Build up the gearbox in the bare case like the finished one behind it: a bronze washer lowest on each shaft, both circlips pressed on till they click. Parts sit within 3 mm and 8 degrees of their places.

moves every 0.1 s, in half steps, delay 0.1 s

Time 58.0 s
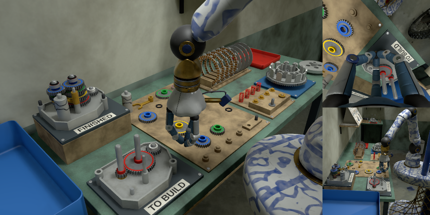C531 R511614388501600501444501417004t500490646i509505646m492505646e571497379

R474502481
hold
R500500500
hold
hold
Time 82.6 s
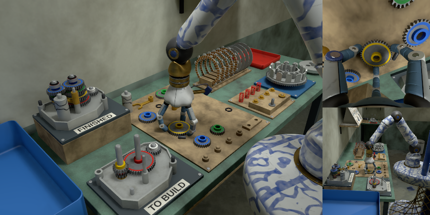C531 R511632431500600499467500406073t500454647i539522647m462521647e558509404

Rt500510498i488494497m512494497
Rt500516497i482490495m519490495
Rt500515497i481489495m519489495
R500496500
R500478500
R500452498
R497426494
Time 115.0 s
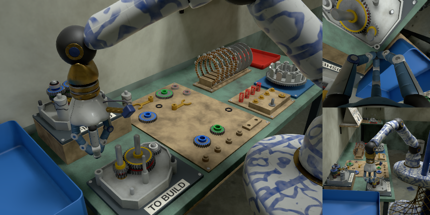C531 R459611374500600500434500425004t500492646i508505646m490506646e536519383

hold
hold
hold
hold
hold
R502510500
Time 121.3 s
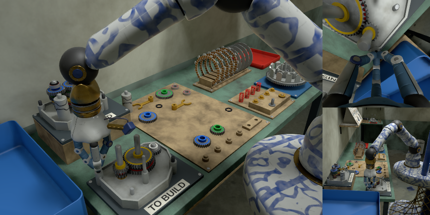C531 R459619374499600501434500425000t500494647i506504647m494504647e533522382

R511444538500496500500t500491499i506503499m494503498
R518440563500494500500t500484499i512507500m487507499
R524446584498492500500t500485500i512507501m487507500
R527454592500490498500i509505501
R526460596500488498500
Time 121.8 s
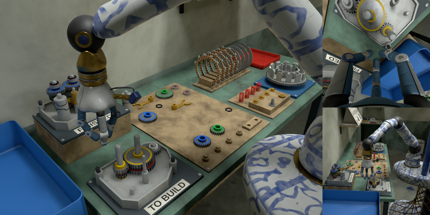C531 R462605387499600500437499422021t500480646i515509647m485509646e540516388

R528466600500488500500m498501500
R529472603500488500500
R529476603502488498500
R527482602502486498500
R527486604500486500500
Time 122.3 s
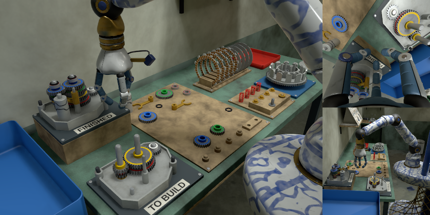C531 R470596414500600500447500415030t500477647i520511647m480511647e547514398

R529490605500488500500
R531496605502488500500
R529502605502488500500
R529510603500488498500
R527518602502486500500
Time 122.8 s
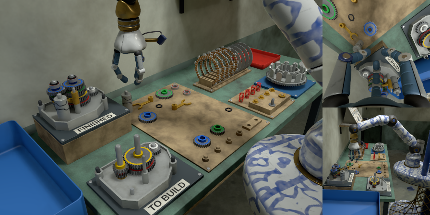C531 R477594443500600500458500409030t500477647i520511647m480511647e550518410

R528528600502486500500
R528542594502488500500
R523558586502488500500
R519574569502490500500
R515584554502492500500
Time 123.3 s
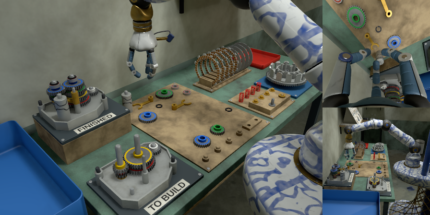C531 R484604470500600500470500405030t500477647i520511647m480511647e550531424

R508580531502494500500
R502564514
R501536504500498500500
hold
R500500500
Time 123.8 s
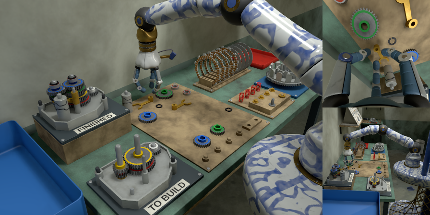C531 R486622478500600500475500403030t500477647i520511647m480511647e549541430

hold
R500502500
R502514498
R502526496
R502530498
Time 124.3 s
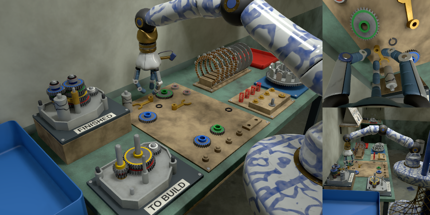C531 R486624478500600500475500403030t500477647i520511647m480511647e549541430

R500528500t500503500i497498500m502499500
R500522500t500505500i495497500m504498500
R500514498t500505500
R500506498t500505500i495497500m504498500
R500502500t500505500i495497500m504497500
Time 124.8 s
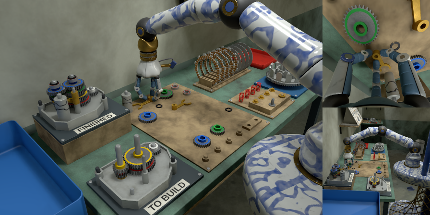C531 R486631478500600500475500403022t500481647i516509647m483510647e548543431

Rt500505500i495497500m504497500
Rt500506500i494497499m504497500
Rt500504498i493496496m505497497
Rt500511494i485491490m515492491
Rt500517489i477487483m523487484
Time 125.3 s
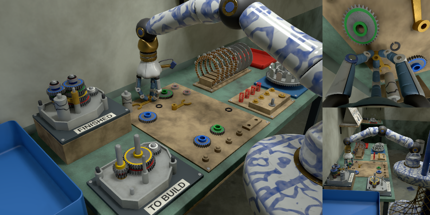C531 R486631478500600500475500403014t500486648i512507648m485508648e548544431

Rt500519489i476487483m524486483
R500494500i477488484
R500474498t500517490
R501448496500502500500t500512494i483492490m518490490
R501422490500506500500i483493490m517490490
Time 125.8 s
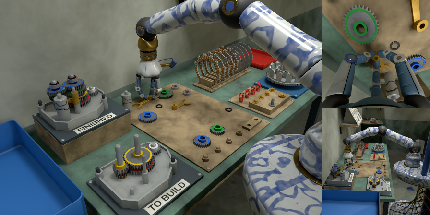C531 R486629478500600500475500403011t500487646i511505646m486508646e548542431

R500406482500510500500t500512493i482492489m518489488
R500402468500514500500t500514492i480491487m521487486
R500404454500518500500t500516491i478490485m523486484
R502410440500524500500t500517490i477489484m524486483
R501420428498526500500
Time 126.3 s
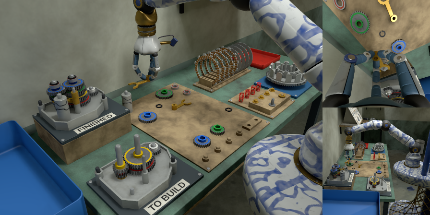C531 R486604471500600501464500407011t500487646i511506646m486508646e552529423

R501432415498528500500
R499442409498528500500
R500450403498528500500
R501458399498528500500
R499468395498528500500
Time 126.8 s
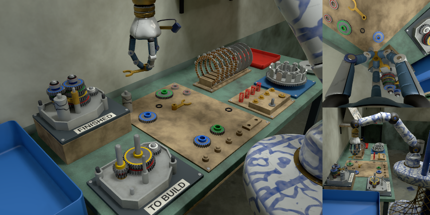C531 R487586448499600501441500419011t500487645i511506646m486508646e558512408

R500476393498528500500i477490485
R499482393498528500500
R500488393498528500500
R500496391498528500500
R500500391498528500500
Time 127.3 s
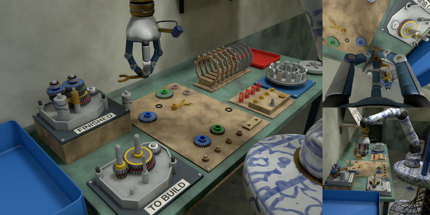C531 R487580419499600501421500438011t500487645i511506646m486508646e564502392

R500506391498528500500
R500514393498528500500
R499522393498526500500
R499530397498526500500
R500542403498522500500
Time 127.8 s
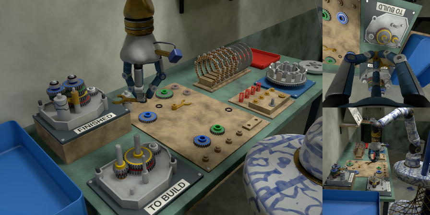C531 R488583389500600501408500461011t500487645i511506646m486508646e566499382

R499552413498518500500t499516491i477491485m525486483
R500556439498512500500
R500554466498508500500
R500532488
R500510498
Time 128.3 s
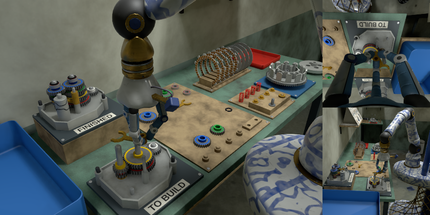C531 R488597369501600501403501476011t500487645i510506646m486508646e561500378

R500500500500500502500t499513493i480493488m522488485
R500498500t499510495i483495491m519490488
Rt499510495
R500500502500498500500t499510495m520489487
R500510502500494500500t499510495i484494491
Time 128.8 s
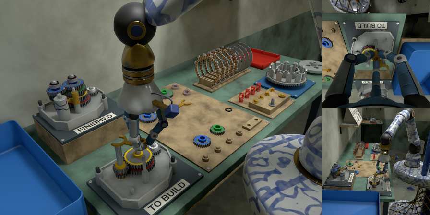C531 R488599369500600500403500476012t500487646i510507646m485508647e561501378

R500520500500490500500
R500524500
R500522502
R500516500
R500510500
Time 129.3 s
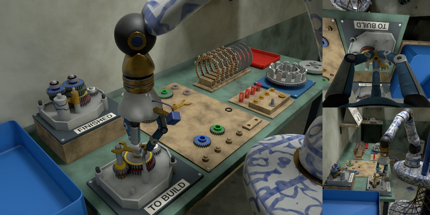C531 R488604369500600500404500471012t500487646i510507646m485508646e559502379

R502508500t499510495m521490487
R502508500
hold
hold
hold
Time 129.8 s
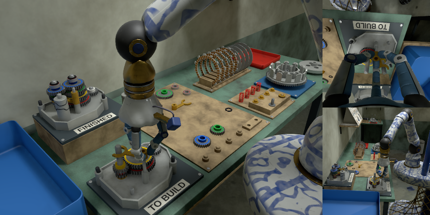C531 R488606369500600500404500471012t500487646i510507646m486508646e558502379

R500516500t499510495m522489486
R500534500
R500540500
R500536500500498500500
R500524500500492500500t499510495
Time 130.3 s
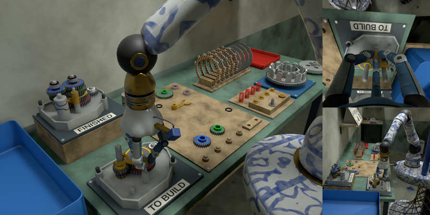C531 R488613369500600500404500471012t500487646i511507646m486508646e555504380

R500512500500488500500t499510495
R502504502500484500500t499510496i484494492
R500502500500484500500t499510496
R500500500500498500500t499510495m522490486
R500500500500514502500t499510495
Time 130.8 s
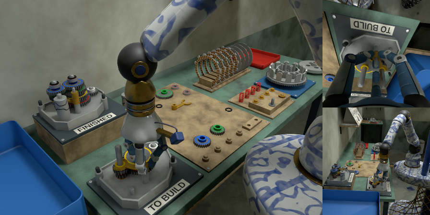C531 R488616369500600500408500460012t500487646i510507647m485507646e553505381

R500500500500522502500t499512493i482492489m525490484
R500498500500524500500t499510495i484493491m522490486
R500498500500524500500t499510495
R500500500500520500500t499509495i484494491m522489486
R500500500500504500500t499510495
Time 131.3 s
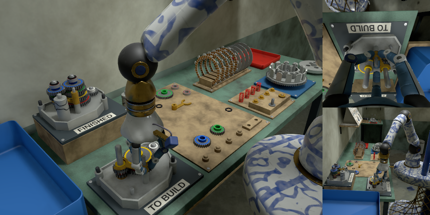C531 R488616369500600500402500480012t500487646i512506647m487509646e553505380

R500500500500488500500t499510495i483495491m521488486
R502502500500482500500t499510495
R502504500500482500500t499510495
R500504500t499510495i483495491m521488486
R500502500500500500500t499510496
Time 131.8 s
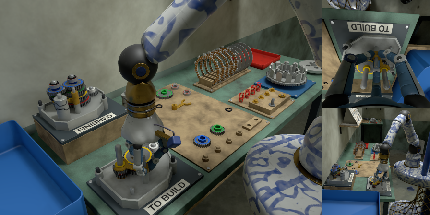C531 R488617369500600500405500470012t500487646i511506647m487508646e553505380

R500502500t499510496
Rt499510495
Rt499510495i483495491
Rt499510495
Rt499507496i487496493m517491490
R500498500t500503499i495499498m506497497
Rt500499500i501500500m499500500
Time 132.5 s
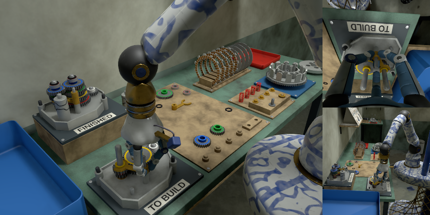C531 R488617369500600500404500471012t500487646i511506647m487508646e552505380

R500496500t500499500i501501500m499501500
R500492500t500498500i502501500m499501500
R500476500t500498500i502501500m499501500
R502458500t500498500
R502446502t500492500i507505500m494503500
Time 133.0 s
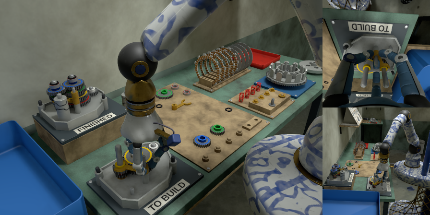C531 R488614369500600500404500471017t500484647i514508647m484510646e554505380

R505444505t500487500i511507500m489506500
R520458521t500483500i515509500m485508500
R535474539t500488500m489506500
R553490559m495503500
R566502571
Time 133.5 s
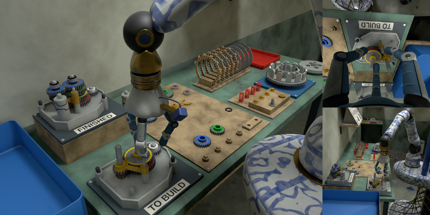C531 R493603373499600500404500471050t500467647i528516647m471517647e563500379

R571512576
R571518576
R569520575
R569522575
R569526575502500498500
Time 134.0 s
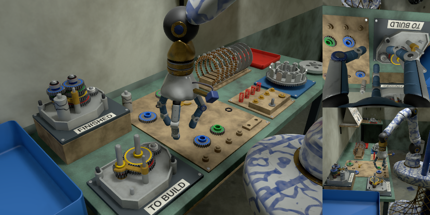C531 R511606394499600500404499471054t500465647i530518647m470518647e576496380

R569528573
R569530573
R567534573
R566538571
R562542566
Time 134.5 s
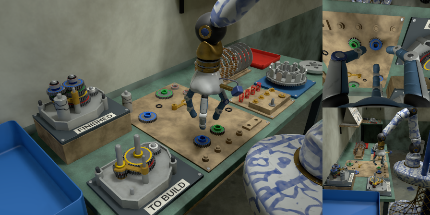C531 R530614415499600500404499471054t500465647i530518647m470518647e580495384

R548544552
R532540534
R516524516
hold
hold
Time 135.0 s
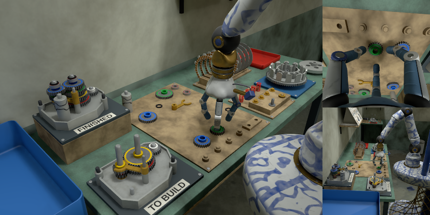C531 R541624427500600500404499471054t500465647i530518647m470518647e578498393

hold
R500512502
R500526502
R500530502
R500528500t500503500i497498499m502498500
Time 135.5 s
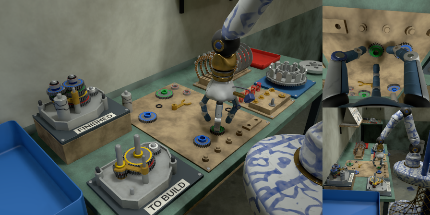C531 R541627427500600500404500471054t500465647i530518647m470518647e577499395

R500520500t500505500i495497499m504497500
R500514500t500505500i495497500
Rt500505500i496498500m504498500
R500502500t500505500i496498500m504498500
Rt500501500i496497500m504498500
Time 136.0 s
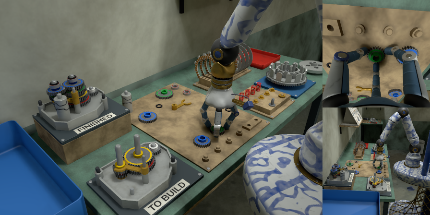C531 R541632427500600500404500471044t500470647i526515647m474515646e574501398

Rt500499500m504498500
Rt500503499i497498499m503498499
Rt500510497i490495496m509495496
Rt500515495i484491493m515491493
Rt500516494i482490492m517490492
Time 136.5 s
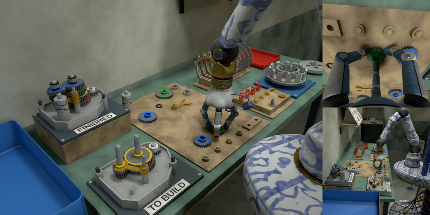C531 R541632427500600500404500471038t500473646i524514646m477513646e574501398

R500498500
R498480500
R495458495500498500500
R478442483500494500500
R460436469500488500500
R443438456500480500500
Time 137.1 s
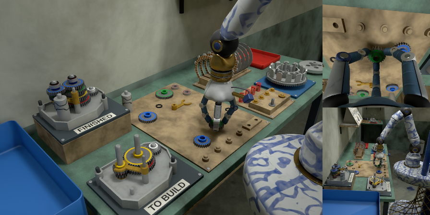C531 R539624425500600500405500469037t500474646i524514646m477513646e577498393

R432444449500474500500
R426452446500470500500
R424458444498468500500
R425462442498468500500
R423464442498468502500
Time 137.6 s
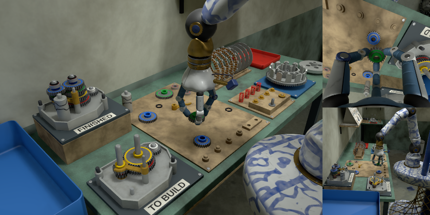C531 R521610411500600501416501446037t500474646i524514646m477513646e578496384

R421466442500468502500
R423470442500468500500
R423474442498468500500e458512499
R421476442498470502500e454516498
R419478439500470502500e451520504
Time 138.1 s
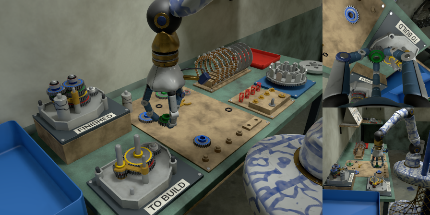C531 R499601395501600500436501423037t500474646i523514646m477513646e569498384

R419482439500468502500
R421488440500470502500
R428496445500476502500
R445510459500484502500
R463518475500490502500
